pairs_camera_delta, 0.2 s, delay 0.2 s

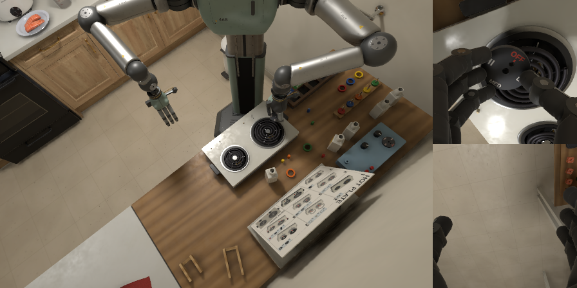R -246 -159 1227, 13 39 91, 51 76 -40, 115, tips 0 -67 145, 23 66 147, 0 66 147, -23 66 147. L 278 -137 1180, 11 40 91, 25 87 -42, 34, tips 0 25 143, 23 -22 146, 0 -27 145, -23 -17 146. Base. Camera 1204, -13 -39 -91

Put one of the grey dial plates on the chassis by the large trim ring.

R: position x=-1 y=+0 z=+0 grip=+1 thumb thumb_x=+0 thumb_y=+0 thumb_z=+0 index index_x=+0 index_y=-1 index_z=+0 middle middle_x=+0 middle_y=+1 middle_z=+0 ring ring_x=+0 ring_y=-1 ring_z=+0 | L: position x=-91 y=-25 z=+34 rotation rx=+2.8 ry=+10.8 rz=+25.8 grip=-15 thumb thumb_x=+0 thumb_y=-30 thumb_z=-13 index index_x=+0 index_y=+18 index_z=-7 middle middle_x=+0 middle_y=+15 middle_z=-4 ring ring_x=+0 ring_y=+16 ring_z=-7 | base forward=+0 left=+0 turn_left=+0.0
